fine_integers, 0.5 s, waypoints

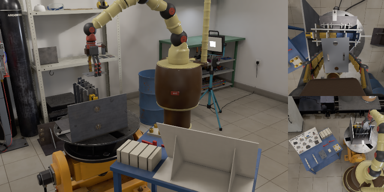R 472 -507 985, 0 1 -100, -64 -76 -1, 89. Base. Camera 2057 209 1439, -91 -22 -34, -23 97 -1
47238,-50742,98506,-29403,10743,129,8904,0,0,0

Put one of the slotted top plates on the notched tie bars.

48166,-60022,97651,-29176,11547,49,7962,-5,-6,-1
